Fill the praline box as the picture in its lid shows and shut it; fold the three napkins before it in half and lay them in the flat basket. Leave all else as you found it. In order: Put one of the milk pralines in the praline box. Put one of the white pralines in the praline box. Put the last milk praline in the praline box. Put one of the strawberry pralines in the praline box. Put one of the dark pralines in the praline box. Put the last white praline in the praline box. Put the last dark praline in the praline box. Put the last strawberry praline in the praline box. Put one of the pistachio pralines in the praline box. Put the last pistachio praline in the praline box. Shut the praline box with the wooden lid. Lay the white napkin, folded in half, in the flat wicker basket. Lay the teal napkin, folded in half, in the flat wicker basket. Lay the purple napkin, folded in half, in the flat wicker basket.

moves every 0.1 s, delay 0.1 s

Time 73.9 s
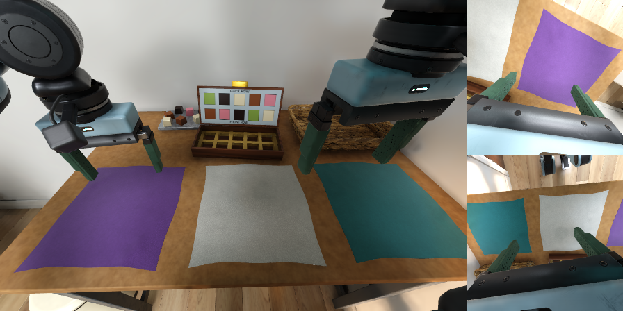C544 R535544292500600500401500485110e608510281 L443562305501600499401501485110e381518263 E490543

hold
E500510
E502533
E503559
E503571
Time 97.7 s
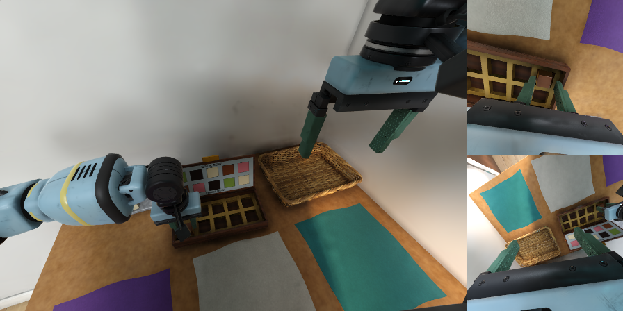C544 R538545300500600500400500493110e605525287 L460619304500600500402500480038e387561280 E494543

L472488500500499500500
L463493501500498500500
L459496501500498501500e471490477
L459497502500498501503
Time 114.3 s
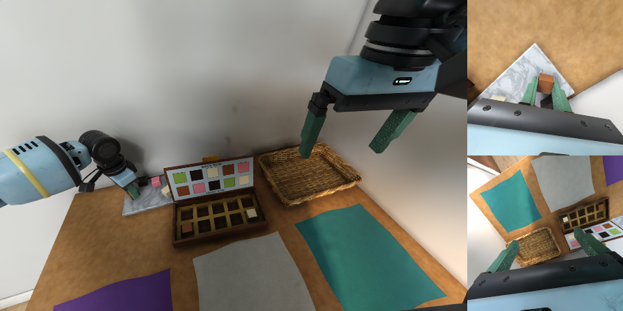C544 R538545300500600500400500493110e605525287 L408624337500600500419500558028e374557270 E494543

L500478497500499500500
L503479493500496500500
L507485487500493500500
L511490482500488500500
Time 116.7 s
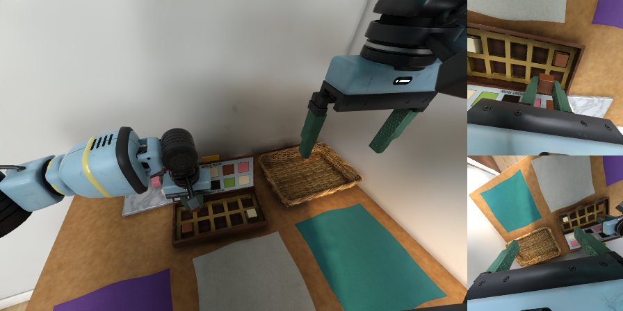C544 R538545300500600500400500493110e605525287 L471613317499600499401499485028e404557289 E494543

L542501512e541501513
L540502512501498500500
L535504511501498500500
L524510508
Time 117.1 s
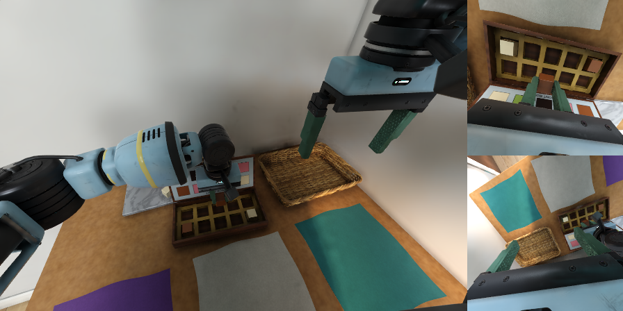C544 R538545300500600500400500493110e605525287 L487613322500600499402500482028e417557293 E494543

L514516505
L506516503
L502510502
L500505501
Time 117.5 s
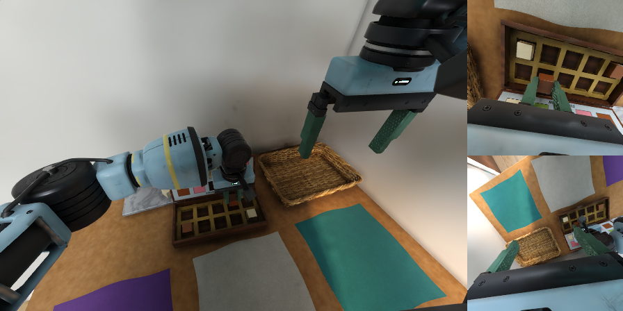C544 R538545300500600500400500493110e605525287 L495619325500600500402500481028e426561293 E494543

hold
hold
hold
L500501500
L500502500
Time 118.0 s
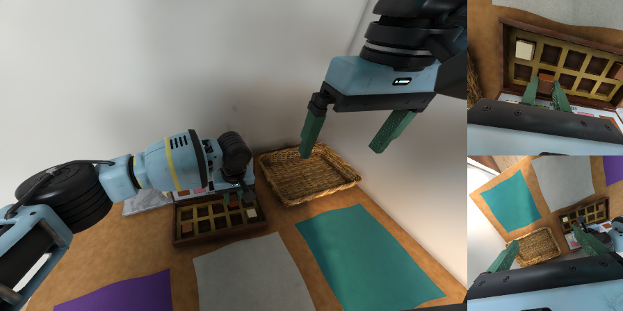C544 R538545300500600500400500493110e605525287 L495620325500600500402500481028e426561293 E494543

L500504500499499500500
L500505500
L500505500500500500500
L500505500
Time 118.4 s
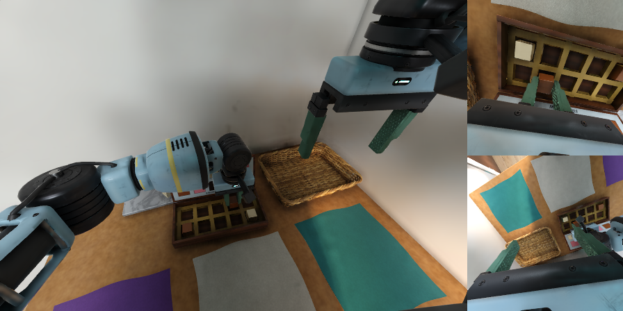C544 R538545300500600500400500493110e605525287 L495622325500600499402500480028e426562293 E494543

L500506500
L500506501
L500505501
L500504500
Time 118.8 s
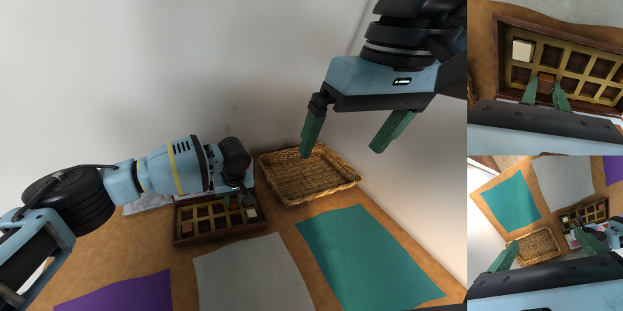C544 R538545300500600500400500493110e605525287 L495625325500600499402500480028e427564292 E494543

L500504500
L500504500
L500503500
L500503500
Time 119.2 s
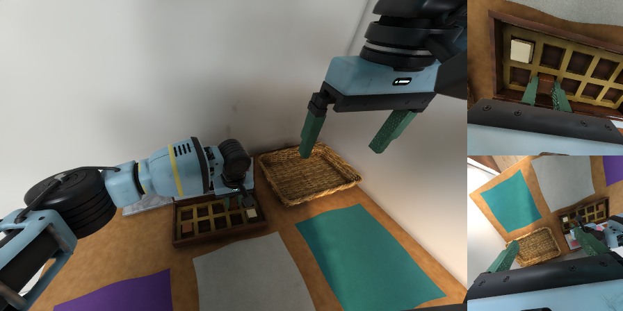C544 R538545300500600500400500493110e605525287 L495627325500600499402500480028e427565292 E494543

L500503500
L500500500
hold
hold
hold
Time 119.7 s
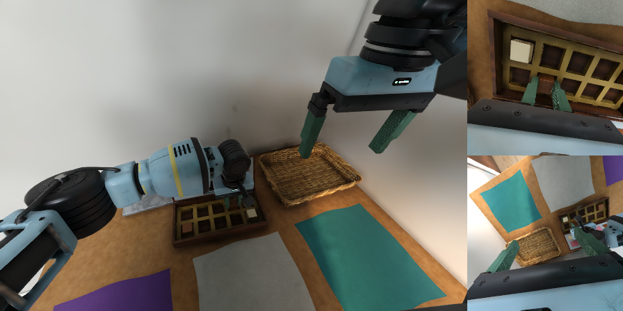C544 R538545300500600500400500493110e605525287 L495627325500600499402500480028e427565292 E494543

hold
hold
L500500500500500500510
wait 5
L500496500
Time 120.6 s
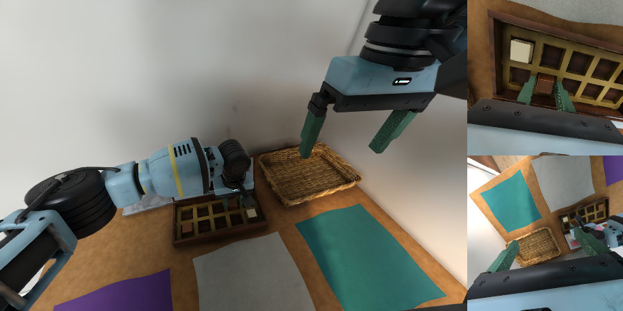C544 R538545300500600500400500493110e605525287 L495627325500600500402500480038e427565292 E494543

L500492499
L500485499
L498480498
L492480496
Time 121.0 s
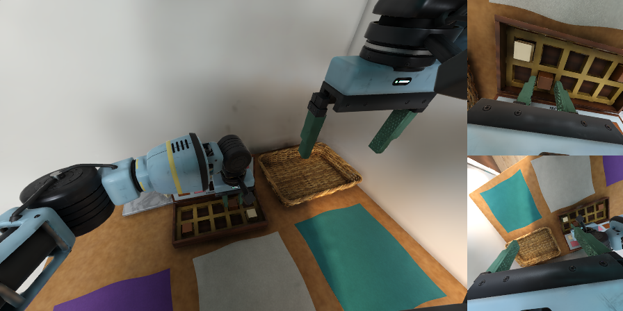C544 R538545300500600500400500493110e605525287 L494620325500600500402500480038e426562293 E494543

L484484494500499500503
L474490491
L464495489e463496493
L460498488500499500500
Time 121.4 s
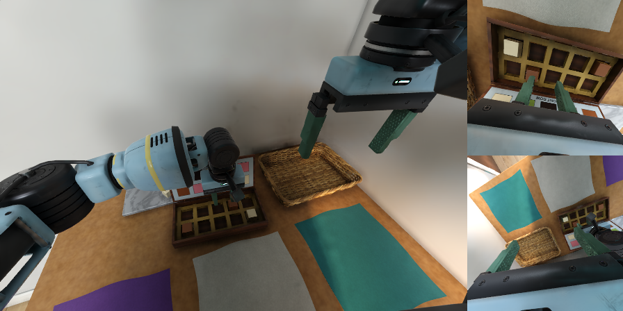C544 R538545300500600500400500493110e605525287 L483616321500600500402500479041e413560291 E494543

L459498487500499500504
L460498487
L460498488500499501500
L459498487e464495482
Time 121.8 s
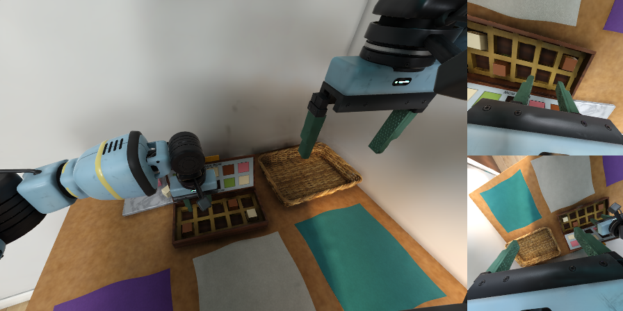C544 R538545300500600500400500493110e605525287 L465615316500600500402500478045e396560285 E494543

L460498487500499500503e463494479
L460498488
L459498488499499500500
L461499491
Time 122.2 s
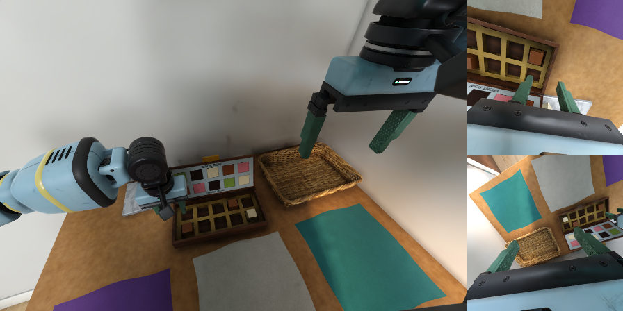C544 R538545300500600500400500493110e605525287 L447613310500600500403500477048e380558275 E494543

L462500496500499501508
L466502509
L470503521500499500505
L473505528e497495498
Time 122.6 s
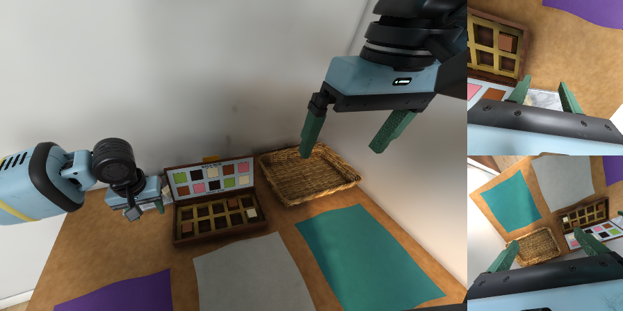C544 R539545300500600500400500493110e605525287 L432614314500600500403500475061e372557268 E494543

L474505532500498500505
L474505532
L474505531500499500504
L476507530
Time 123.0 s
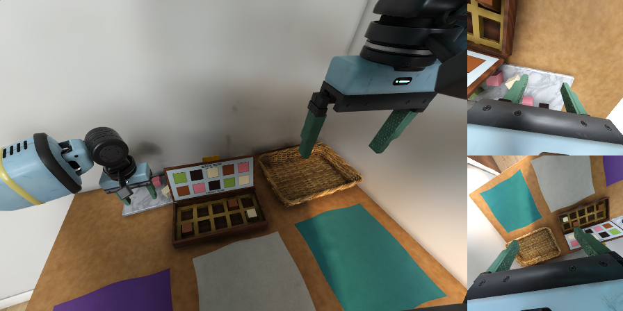C544 R538545300500600500400500493110e605525287 L421616328500600500404500473070e373556269 E494543

L480510526500499500500
L487515518
L493518511
L497518506
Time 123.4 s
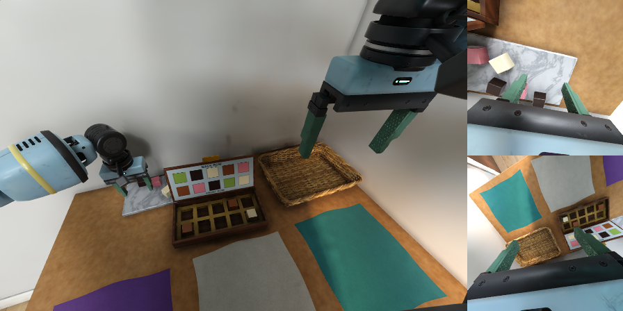C544 R538545300500600500400500493110e605525287 L415623337500600500404500472070e376559272 E494543

L499515502
L500510500
L500505500
L500502500
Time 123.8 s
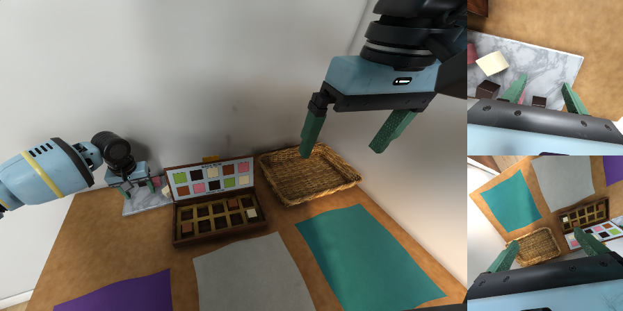C544 R538545300500600500400500493110e605525287 L414627338500600500404500472070e377561272 E494543

L500501500
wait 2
L500502500
L500505500
L500506500
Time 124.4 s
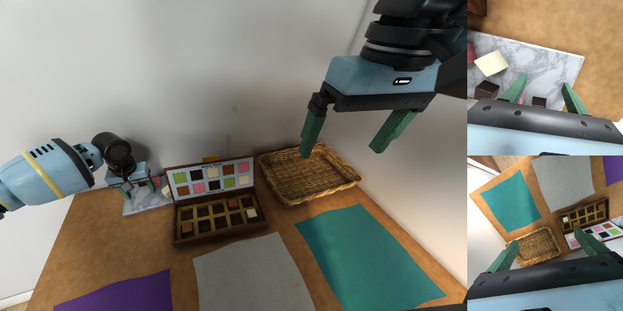C544 R538545300500600500400500493110e605525287 L414628338500600500404500472070e377561272 E494543

L500508500
hold
hold
hold
hold
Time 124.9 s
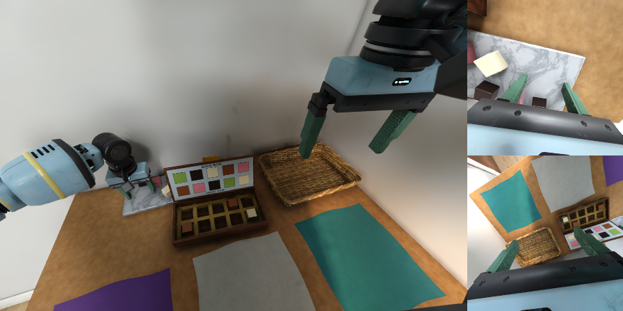C543 R538545300500600500400500493110e605525287 L414628338500600500404501472070e377562273 E494543

L499508499
hold
L498508499
L497508498
L496508498
L495508497
L494509497
L494509497
L493509496
L492509496
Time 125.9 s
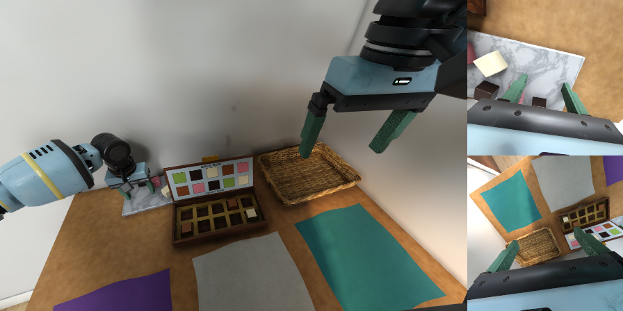C544 R538545300500600500400500493110e605525287 L414628338500600501404501472069e377562272 E494543

hold
L494509496
hold
hold
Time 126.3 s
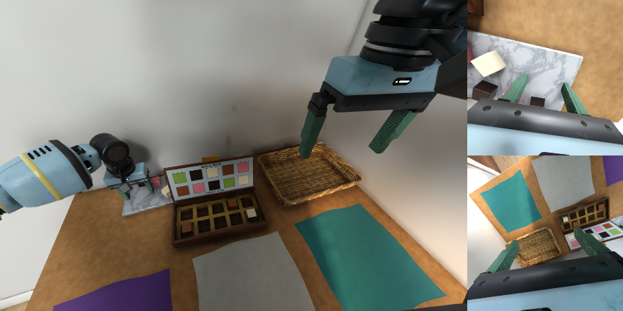C544 R538545300500600500400500493110e605525287 L413628338500600501404501473068e376562271 E494543

hold
L495510496
L495512496
L494513496
L494514496
hold
L493514496
L492515495
hold
L491514494
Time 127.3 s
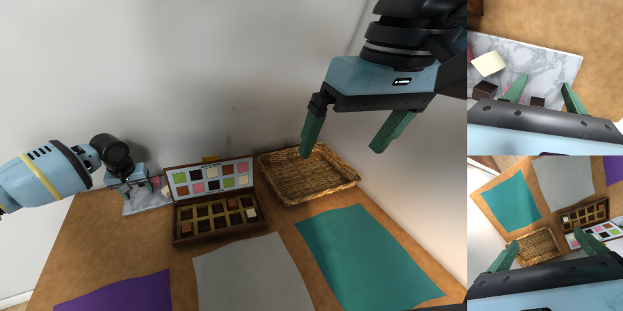C543 R538545300500600500400500493110e604525287 L413628338500600501404501473068e376562272 E494543

L490515494
L489515494
L489515493
L488515493
L487515493
